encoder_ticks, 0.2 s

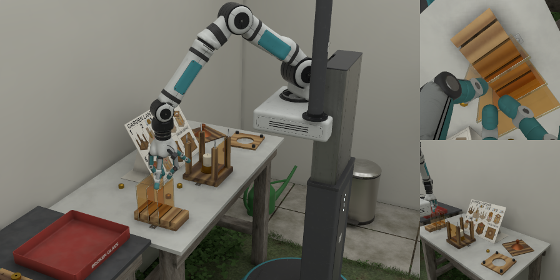R joints -51 45 96 0 38 51, 418 434 199, 1 0 -100, 100 0 1, 18, tips 0 -17 147, 112 -36 130, 10 14 147, -10 14 147, -113 -36 129. Torso joints 839. Base. Camera -481 1839 1073, 41 -82 -41, -89 -45 -1
1473,2565,3146,2043,2478,2626,18,0,-17,147,112,-36,130,10,14,147,-10,14,147,-113,-36,129,839,0,0,2048

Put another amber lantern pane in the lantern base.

1472,2586,3139,2043,2463,2626,18,0,-17,147,113,-37,129,10,14,147,-10,14,147,-113,-36,130,839,0,0,2048
